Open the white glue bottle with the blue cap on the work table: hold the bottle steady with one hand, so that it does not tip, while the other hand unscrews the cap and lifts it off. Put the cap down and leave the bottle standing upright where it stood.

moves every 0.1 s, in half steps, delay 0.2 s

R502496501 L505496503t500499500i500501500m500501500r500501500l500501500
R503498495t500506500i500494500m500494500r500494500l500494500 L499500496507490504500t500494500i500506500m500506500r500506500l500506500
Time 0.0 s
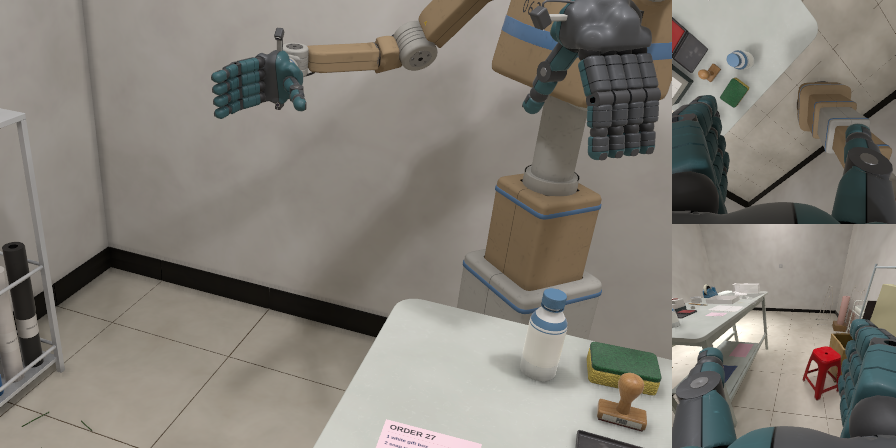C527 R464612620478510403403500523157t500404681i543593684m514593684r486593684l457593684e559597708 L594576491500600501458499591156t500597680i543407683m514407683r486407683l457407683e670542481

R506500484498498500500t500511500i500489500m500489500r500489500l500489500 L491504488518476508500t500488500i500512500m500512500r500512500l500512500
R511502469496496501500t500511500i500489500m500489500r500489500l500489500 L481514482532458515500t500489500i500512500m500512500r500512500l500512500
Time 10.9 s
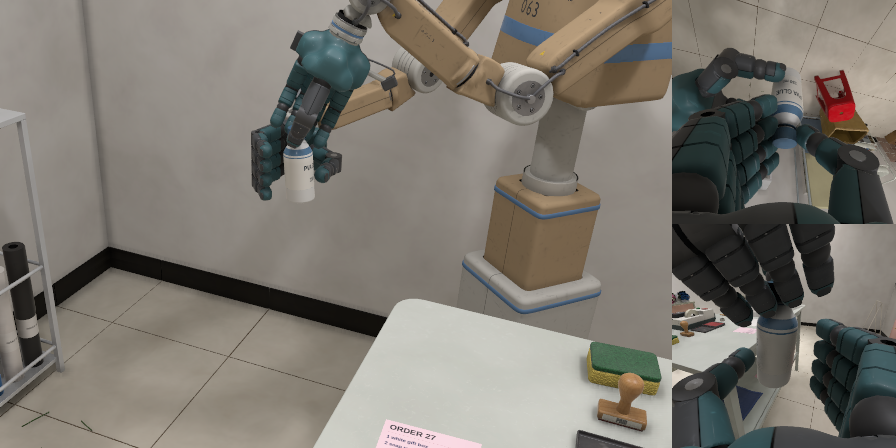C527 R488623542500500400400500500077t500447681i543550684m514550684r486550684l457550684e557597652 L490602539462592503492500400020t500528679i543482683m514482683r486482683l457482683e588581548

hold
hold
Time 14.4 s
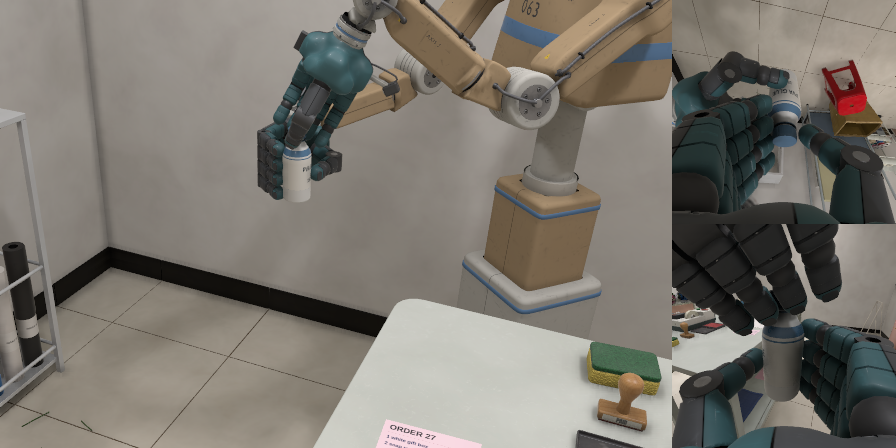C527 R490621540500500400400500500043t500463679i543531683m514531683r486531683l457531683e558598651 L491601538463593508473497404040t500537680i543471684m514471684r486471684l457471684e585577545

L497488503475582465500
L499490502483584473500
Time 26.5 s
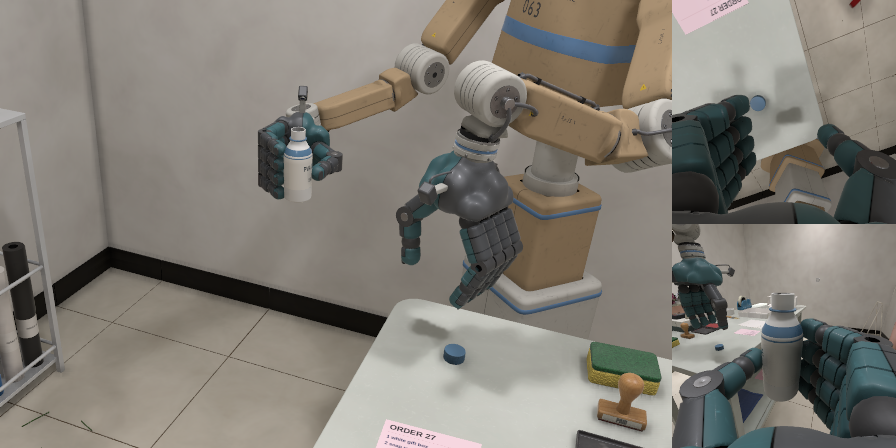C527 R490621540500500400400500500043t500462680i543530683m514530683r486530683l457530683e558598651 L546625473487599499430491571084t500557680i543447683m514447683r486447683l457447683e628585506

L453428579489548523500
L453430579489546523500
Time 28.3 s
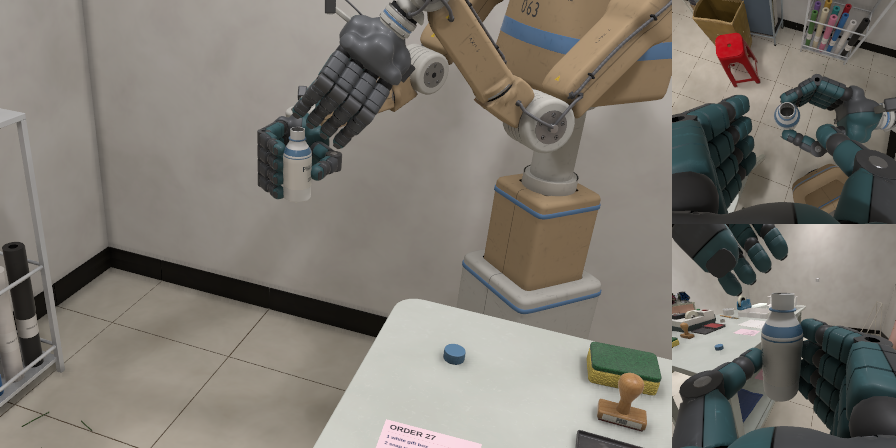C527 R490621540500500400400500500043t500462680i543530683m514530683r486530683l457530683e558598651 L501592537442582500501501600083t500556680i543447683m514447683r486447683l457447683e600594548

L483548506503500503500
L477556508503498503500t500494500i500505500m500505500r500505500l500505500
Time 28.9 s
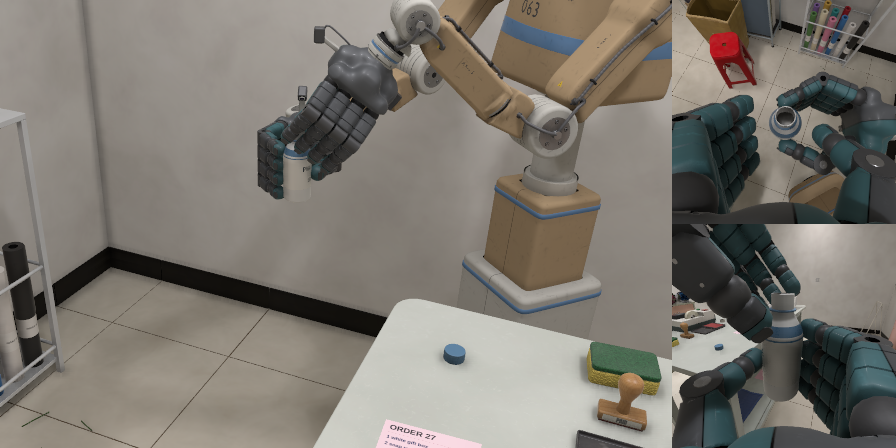C527 R490621540500500400400500500043t500462680i543530683m514530683r486530683l457530683e558598651 L495608538441581502500498600070t500550680i543454683m514454683r486454683l457454683e603598553

L494514501t500495500i500505500m500505500r500505500l500505500
Lt500495500i500505500m500505500r500505500l500505500
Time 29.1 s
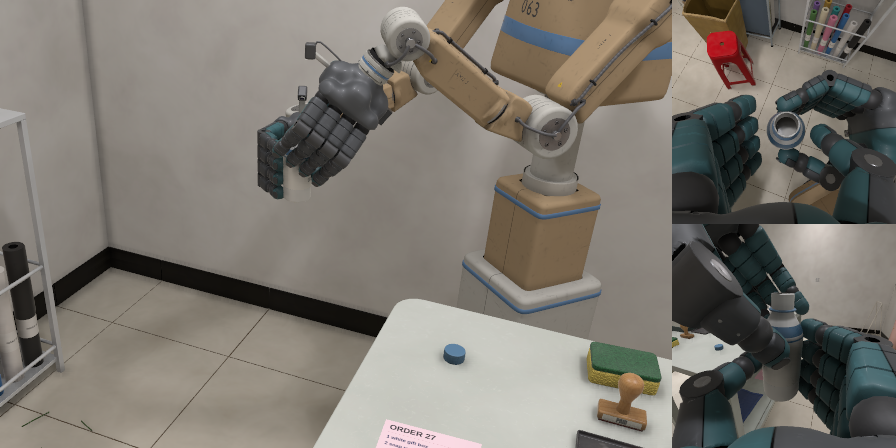C527 R489621540500500400400500500043t500462680i543530683m514530683r486530683l457530683e558598651 L492613538441580502501498600064t500547680i543457683m514457683r486457683l457457683e603598554

L504496501i500505500m500505500r500505500l500505500
Lt500496500i500505500m500505500r500505500l500505500
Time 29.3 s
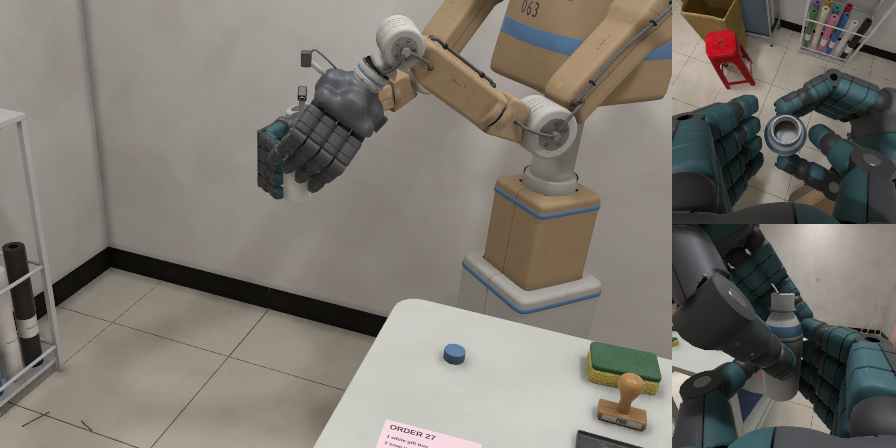C527 R489621540500500400400500500043t500462680i543530683m514530683r486530683l457530683e558598651 L491615538440580502501498600059t500545680i543460683m514460683r486460683l457460683e603598554

Lt500496500i500505500m500505500r500505500l500505500
Lt500496500i500504500m500504500r500504500l500504500
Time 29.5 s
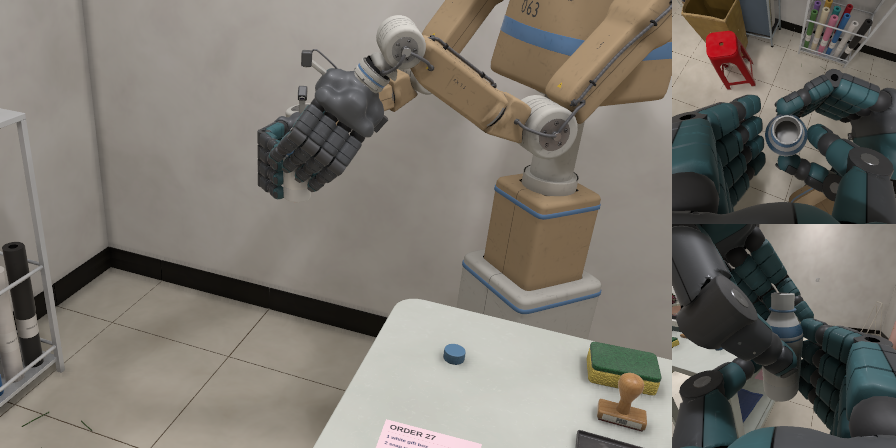C527 R490621540500500400400500500043t500462680i543530683m514530683r486530683l457530683e558598651 L492615538440580502501498600054t500543680i543463683m514463683r486463683l457463683e604598554

Lt500496500i500504500m500504500r500504500l500504500
Lt500501500i500504500m500504500r500504500l500504500
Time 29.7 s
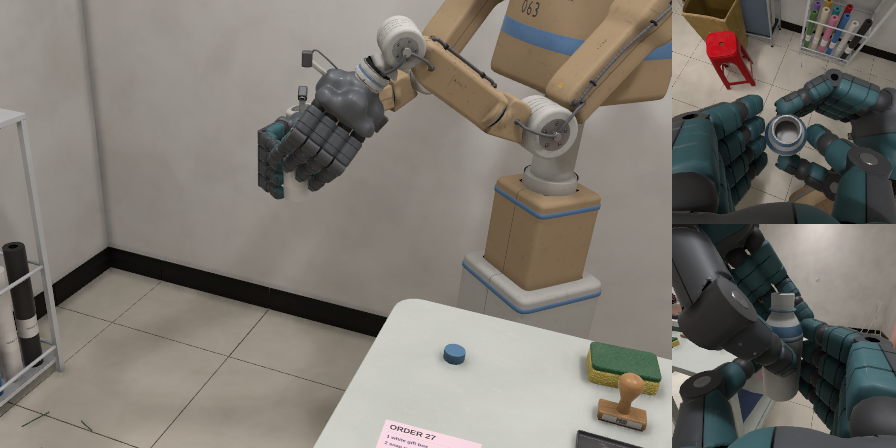C527 R490621540500500400400500500043t500462680i543530683m514530683r486530683l457530683e558598651 L492615538440580502501498600050t500541680i543466683m514466683r486466683l457466683e604598554

Li500504500m500504500r500499500l500504500
Li500505500m500505500l500505500
Rt500518496i500489497m500491498r500492498l500492498
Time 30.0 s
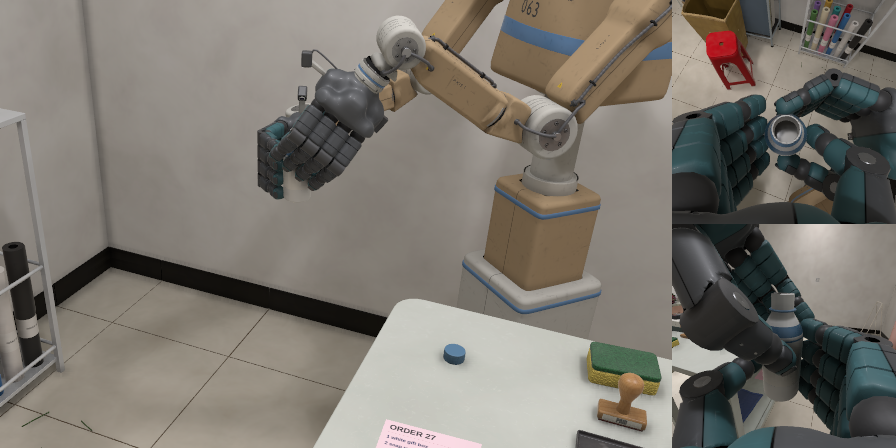C527 R490621540500500400400500500043t500462680i543530683m514530683r486530683l457530683e558598651 L492615538440580502501498600047t500542680i543469683m514469683r486469683l457469683e604598554

R505494503t500506499i500496499m500497499r500497499l500497499 Li500505500m500505500l500505500
Rt500499500i500501500m500501500r500501500l500501500 Li500505500m500505500l500505500
R505494503t500499500i500501500m500501500r500501500l500501500 Li500505500m500505500l500505500
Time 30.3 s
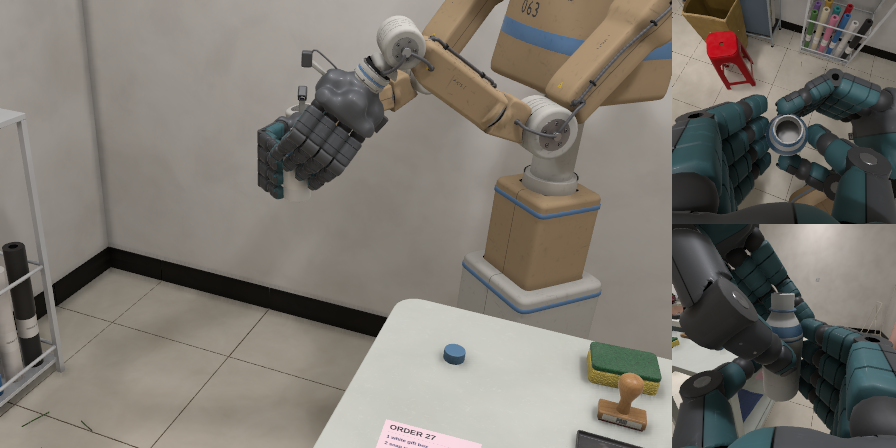C527 R490621541500500400400500500044t500461680i543530683m514530683r486530683l457530683e558598651 L492615538440580502501498600046t500542680i543470684m514470684r486470684l457470684e604598554

Rt500499500i500502500m500502500r500502500l500502500 Li500505500m500505500l500505500
Rt500499500i500502500m500502500r500502500l500502500 Lt500500501i500506500m500506500l500506500
Rt500495500i500507500m500507500r500507500l500507500 L502496500
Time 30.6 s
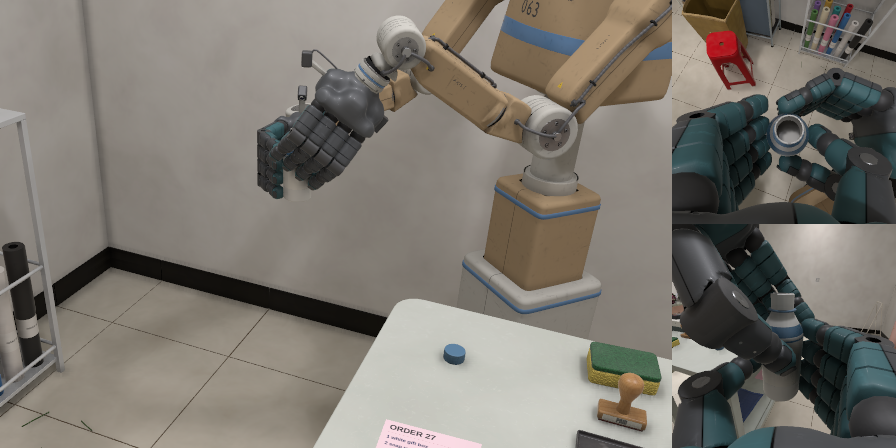C527 R490621541500500400400500500047t500459680i543532683m514532683r486532683l457532683e558598651 L492615538440580502501498600046t500543680i543471684m514471684r486471684l457471684e604598554

R505494503t500488500i500513500m500516500r500514500l500513500 L503496485500496502500i500506500m500506500l500506500
R506496507t500483500i500517500m500518500r500517500l500517500 L502496467500492502500t500499500i500506500m500506500l500506500
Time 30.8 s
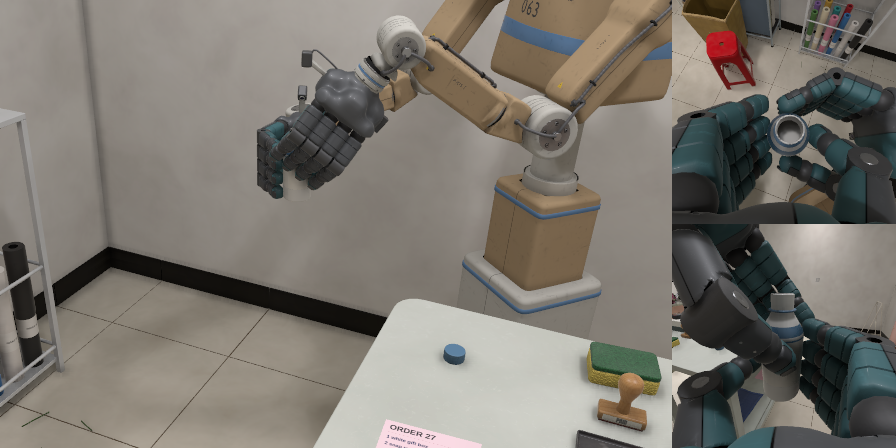C527 R490621541500500400400500500049t500459680i543533683m514533683r486533683l457533683e558598651 L492615538440580502501498600046t500544680i543472684m514472684r486472684l457472684e604598554

R504498509t500483500i500517500m500518500r500517500l500517500 L505496445500488500500
R504496509t500489500 L509496428498484500500i500506499m500506499l500506499
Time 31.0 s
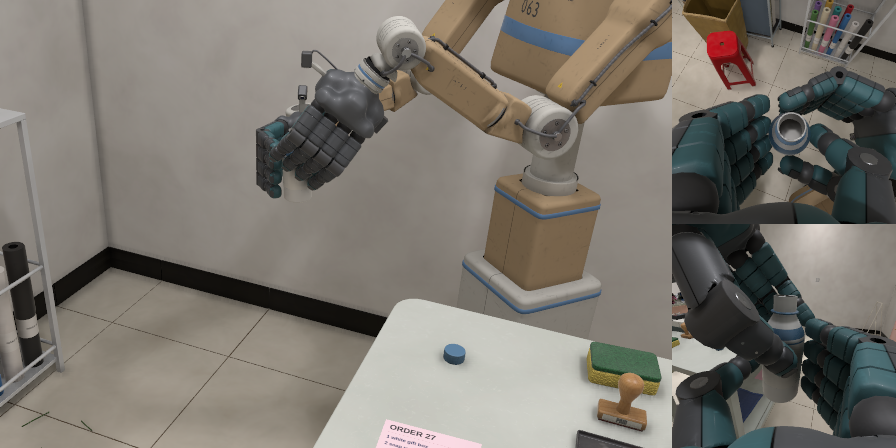C527 R490621541500500400400500500063t500453680i543542684m514542684r486542684l457542684e558598652 L492615535440580501499498600046t500545681i543473684m514473684r486473684l457473684e604598551

R505494511t500495500m500506500 L524500412498480500500t500499499i500506499m500506499l500506499
R506496515 L543506403500476500500
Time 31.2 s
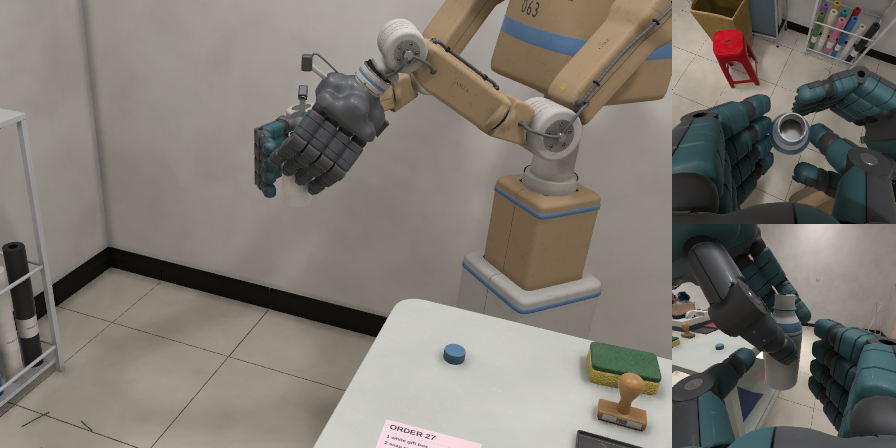C527 R489621542500500400400500500083t500444680i543552684m514552684r486552684l457552684e558599652 L492615528440580498493498600046t500545681i543473684m514473684r486473684l457473684e605597546

R506496517i500501500r500501500l500501500 L564512408500474502500
R506496515 L579514419499474502500t500499500
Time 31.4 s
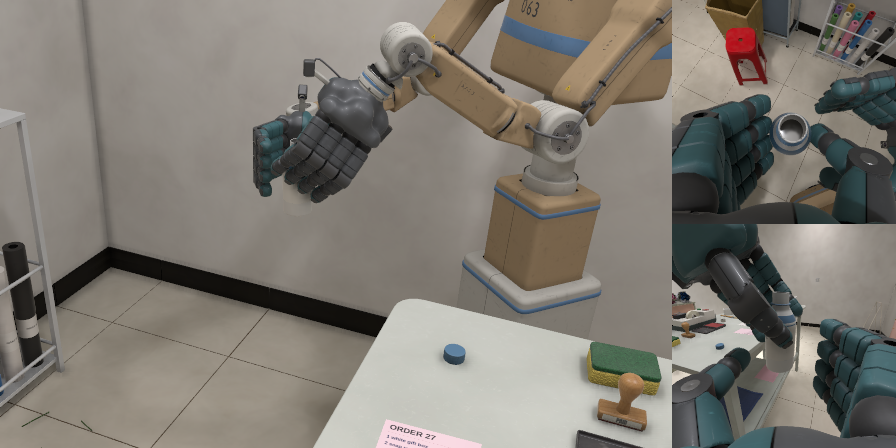C527 R489621543500500400400500500088t500441680i543555684m514555684r486555684l457555684e559600653 L495616518441580492485498599046t500546681i543474684m514474684r486474684l457474684e609598540

R505494511 L596520436498474500500
L601522449498474500500
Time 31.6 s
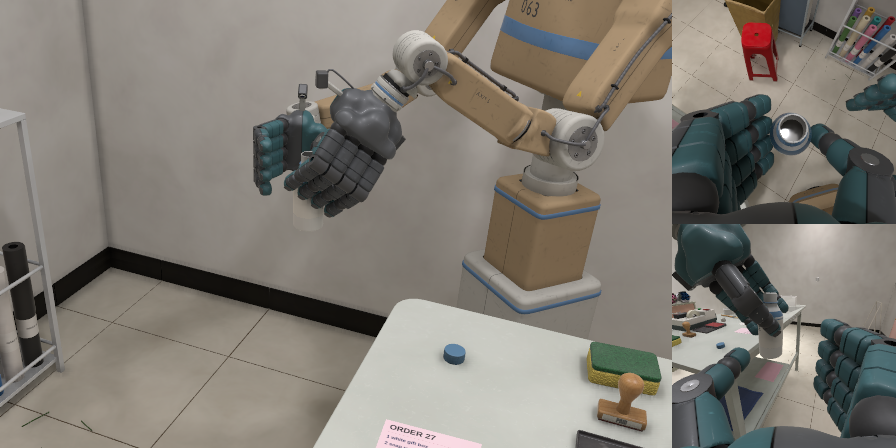C527 R490621545500500400400500500089t500441680i543556684m514556684r486556684l457556684e560600655 L503618508441580487475498597046t500546680i543474684m514474684r486474684l457474684e617601536

L605524456498474499500t500499500i500501500m500501500r500501500l500501500
L605522456498474499500t500489498i500505499m500504499r500504499l500505499
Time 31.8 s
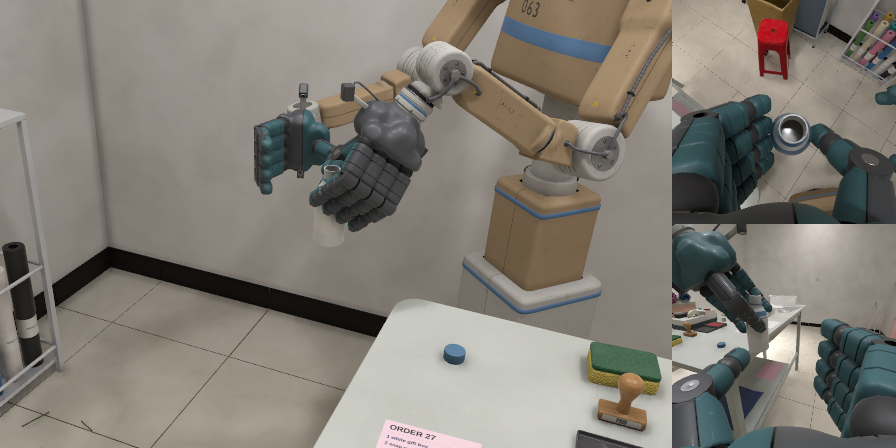C527 R490621545500500400400500500089t500441680i543556684m514556684r486556684l457556684e560600655 L514620501442579481466498594046t500546681i543474684m514474684r486474684l457474684e626604534

L603520457500476500500t500479495i500509497m500509497r500508497l500509497
L602520453500476500500t500471492i500512496m500511496r500511496l500512496
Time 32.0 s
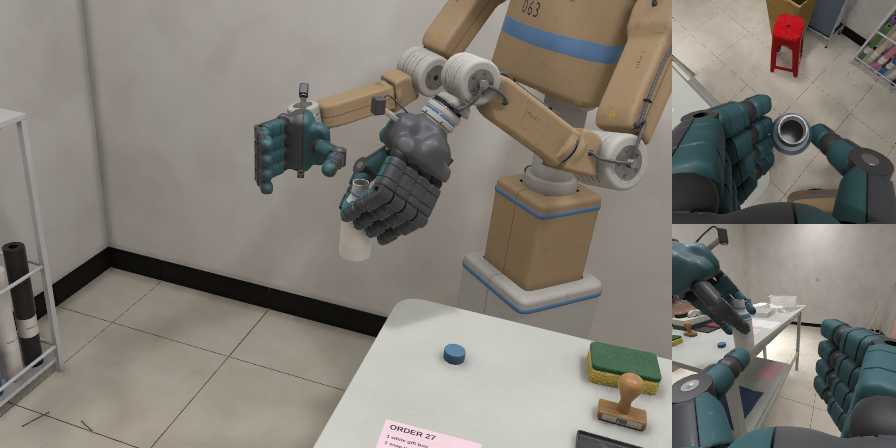C527 R490621545500500400400500500089t500441680i543556684m514556684r486556684l457556684e559600655 L526623496445579475457499590046t500546681i543474684m514474684r486474684l457474684e636607533

L602518447498474499500t500474493m500511496r500511496
L600512443498474499500t500474493m500512496r500512496
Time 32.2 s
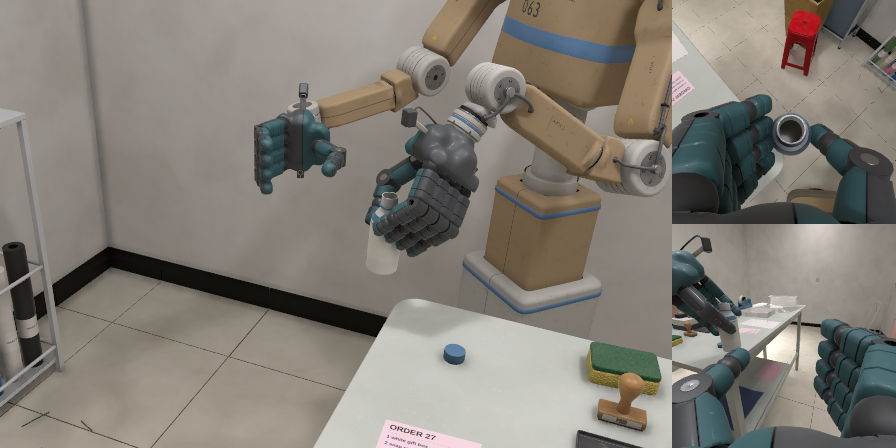C527 R490621545500500400400500500089t500441680i543556684m514556684r486556684l457556684e559600655 L537625491447579470449498586042t500544680i543475683m514475683r486475683l457476683e647608530

L597508440500474498500
L596506436500474498500
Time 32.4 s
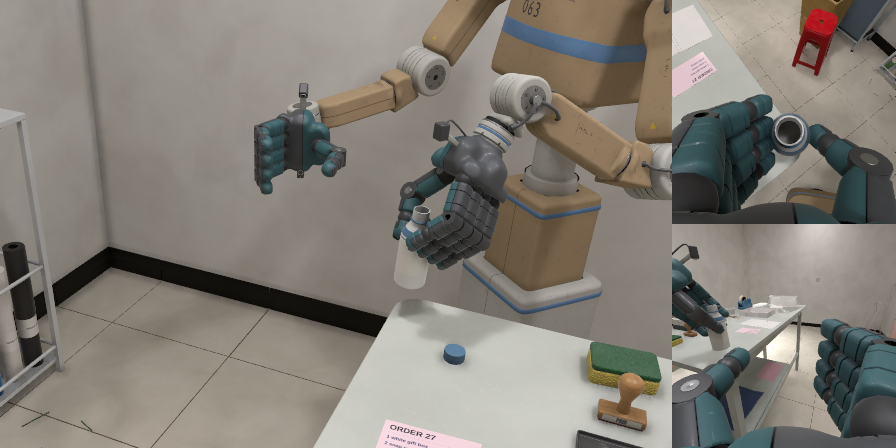C527 R490621545500500400400500500089t500441680i543556684m514556684r486556684l457556684e559600655 L548628484450579464441499580041t500543679i543476683m514476683r486476683l457476683e658606526

L592504431498474500500
L588500430498474500500
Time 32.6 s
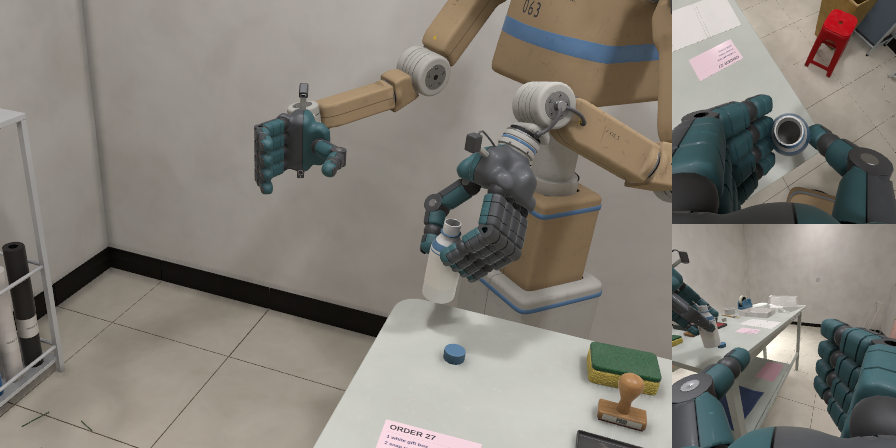C527 R490621545500500400400500500089t500441680i543556684m514556684r486556684l457556684e559600655 L559629477454579460433499574041t500542679i543476683m514476683r486476683l457476683e668602520

L581498433498476499500
L574500441500480498500
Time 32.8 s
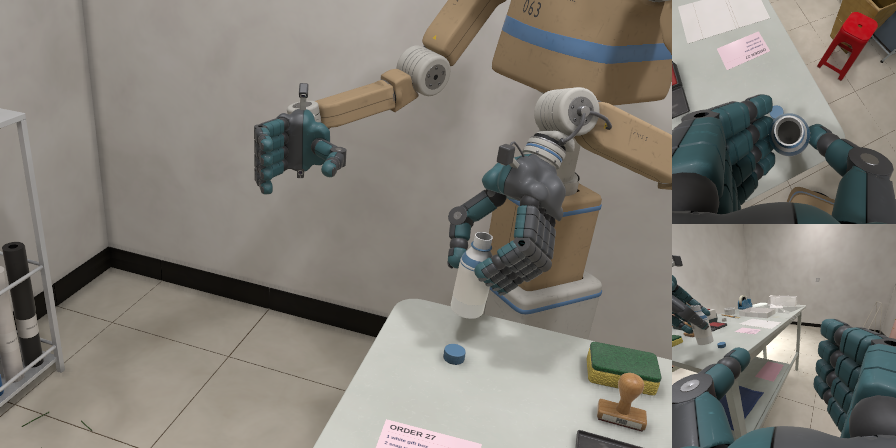C527 R490621545500500400400500500089t500441680i543556684m514556684r486556684l457556684e559600655 L569630469458579455426499567041t500542679i543476683m514476683r486476683l457476683e677596515

L561512453500482498500
L546524462498484499500
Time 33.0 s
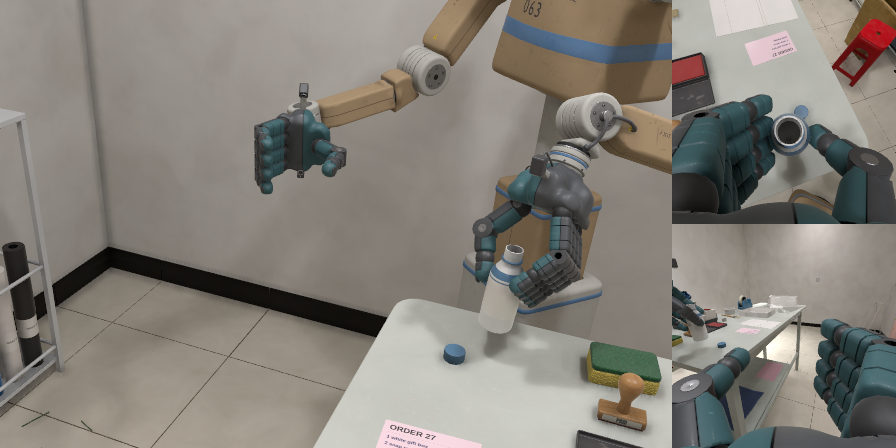C527 R490621545500500400400500500089t500441680i543556684m514556684r486556684l457556684e559600655 L578630462462579451420499561041t500542679i543476683m514476683r486476683l457476683e684590510

L526532479498488500500
L513538493498490500500
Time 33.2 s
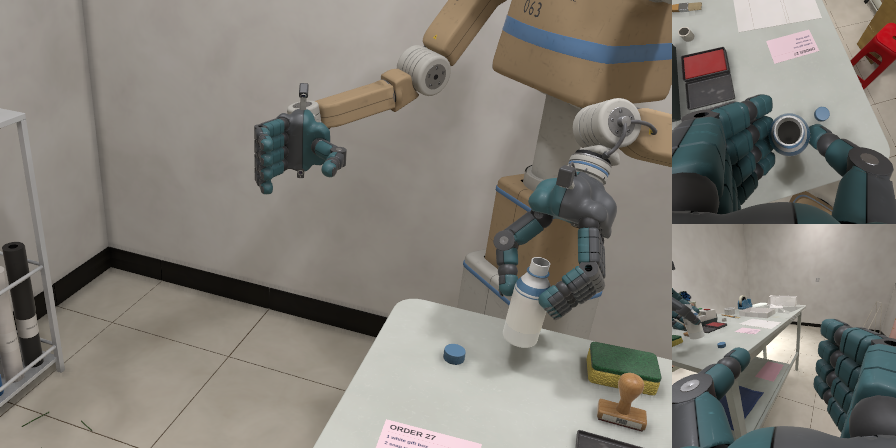C527 R490621545500500400400500500089t500441680i543556684m514556684r486556684l457556684e559600655 L584632457466579449417500555041t500542679i543476683m514476683r486476683l457476683e688588509

L504532501
L501522506
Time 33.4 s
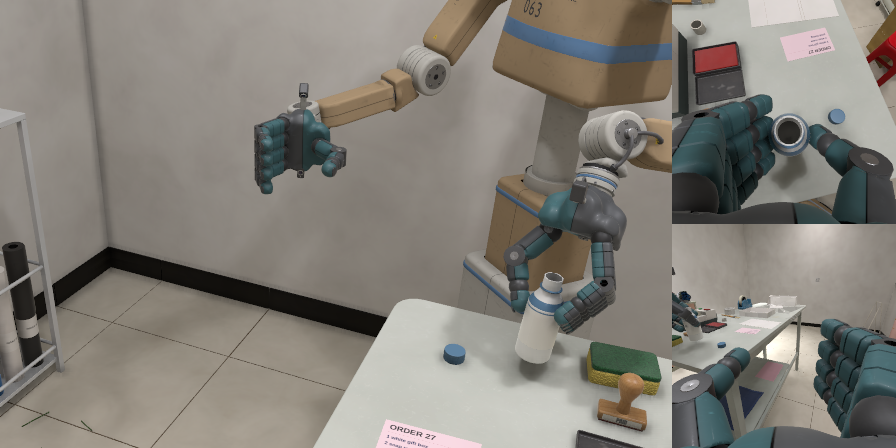C527 R490621545500500400400500500089t500441680i543556684m514556684r486556684l457556684e559600655 L587637454468579448414499552041t500542679i543476683m514476683r486476683l457476683e687591512

L501508504
L503500503
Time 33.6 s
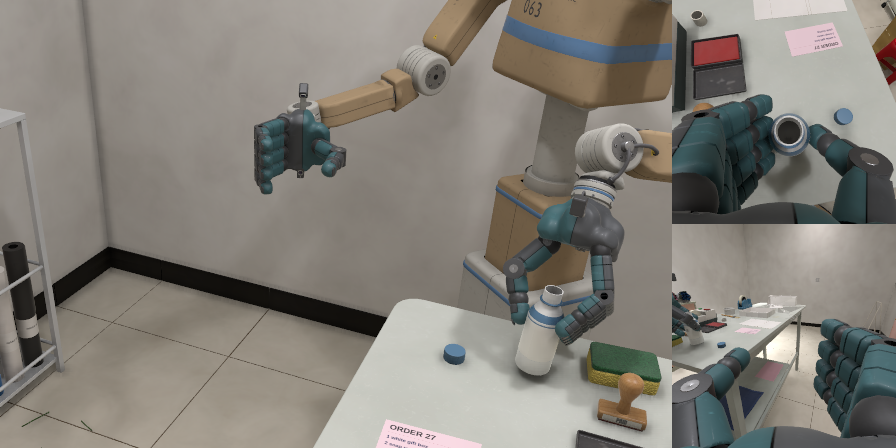C527 R490621545500500400400500500089t500441680i543556684m514556684r486556684l457556684e559600655 L587640454469579447414500551041t500542679i543476683m514476683r486476683l457476683e687593514

hold
hold
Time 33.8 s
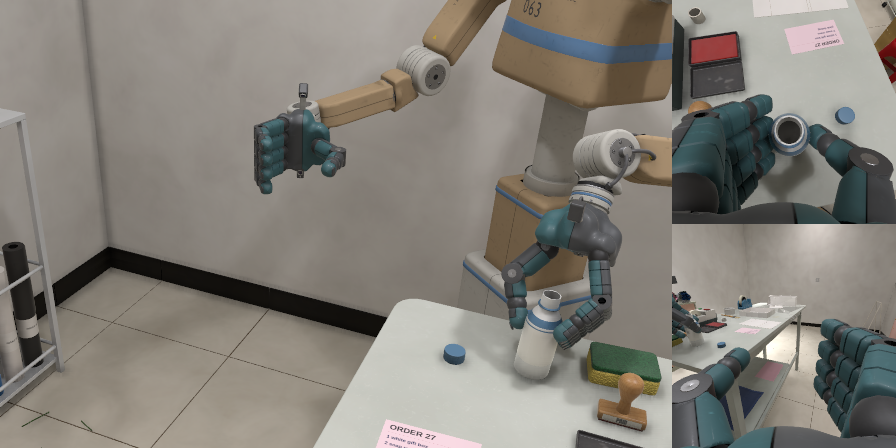C527 R490621545500500400400500500089t500441680i543556684m514556684r486556684l457556684e559600655 L587641455469579447414500551041t500542679i543476683m514476683r486476683l457476683e687593515

Lt500481496i500509497m500510497r500510497l500509497
L502500501t500494499i500503499m500503499r500503499l500503499
Lt500501500i500499500m500499500r500499500l500499500
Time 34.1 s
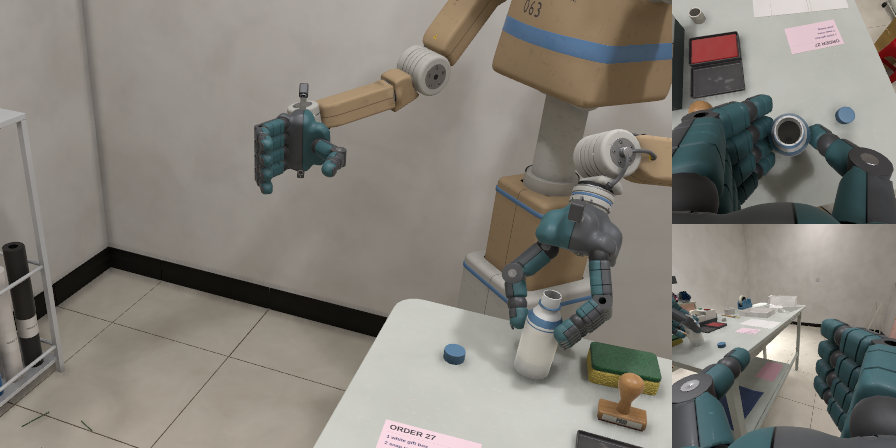C527 R490621545500500400400500500089t500441680i543556684m514556684r486556684l457556684e559600655 L587641455469579447414500551041t500543679i543476683m514476683r486476683l457476683e687593515

Lt500501500i500498500m500498500r500498500l500498500
Lt500501500i500498500m500498500r500498500l500498500
